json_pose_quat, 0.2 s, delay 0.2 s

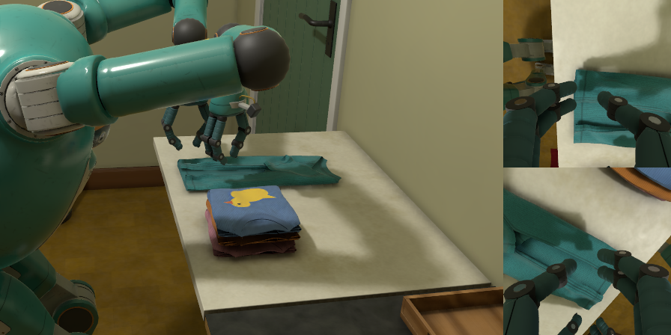R 418 -20 859, 0 1 -100, -84 -54 0, 23, tips 0 -21 145, 12 20 147, -12 20 146. L 353 93 843, 0 1 -100, 100 2 0, 24, tips 0 21 145, 12 -20 147, -12 -20 146. Base. Camera 135 -1285 1418, 24 88 -41, 97 -23 6
{"right": {"position": [0.418, -0.020, 0.859], "rotation": [0.004, -0.878, 0.478, 0.003], "gripper": 0.023, "thumb": [0.000, -0.021, 0.145], "index": [0.012, 0.020, 0.147], "middle": [-0.012, 0.020, 0.146]}, "left": {"position": [0.353, 0.093, 0.843], "rotation": [0.002, -0.700, -0.714, -0.004], "gripper": 0.024, "thumb": [0.000, 0.021, 0.145], "index": [0.012, -0.020, 0.147], "middle": [-0.012, -0.020, 0.146]}, "base": [0.000, 0.000, 0.000]}

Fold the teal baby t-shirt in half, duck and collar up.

{"right": {"position": [0.383, -0.021, 0.854], "rotation": [0.000, -0.802, 0.597, 0.004], "gripper": 0.024, "middle": [-0.012, 0.019, 0.146]}, "left": {"position": [0.353, 0.093, 0.841], "thumb": [0.000, 0.020, 0.145], "middle": [-0.012, -0.019, 0.146]}}
